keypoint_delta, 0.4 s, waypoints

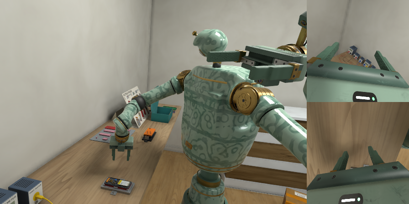R -130 538 947, -4 97 22, 100 2 10, 60. L 144 14 380, -94 7 -33, -34 -16 93, 110. Base. Camera 608, 2 24 97, 100 -6 0

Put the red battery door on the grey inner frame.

R474503635484496488472495536 L500500500 B500500500
